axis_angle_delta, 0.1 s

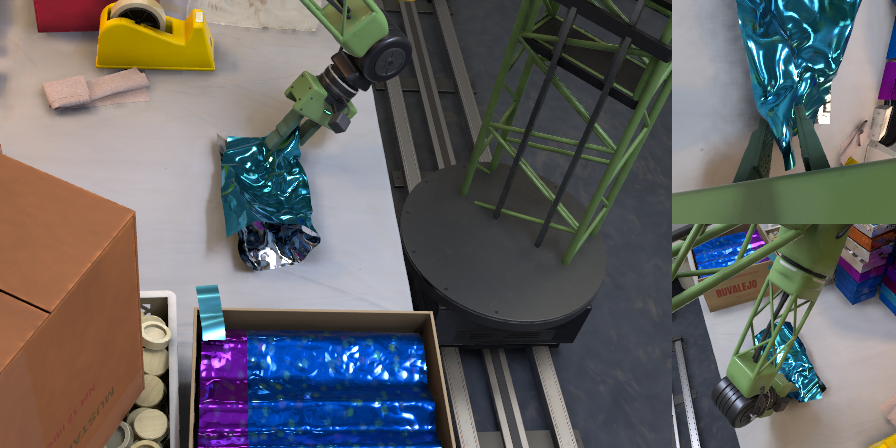R 605 -215 765, 59 -26 -77, 70 -32 64, 27. Base. Camera 1455 486 1821, -56 -37 -74, -65 75 13

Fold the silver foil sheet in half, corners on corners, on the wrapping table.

position: -0.5 0.1 -0.4; rotation: -0.41 -0.91 0.00 9.2; gripper: 1.7
base: 0.0 0.0 0.0
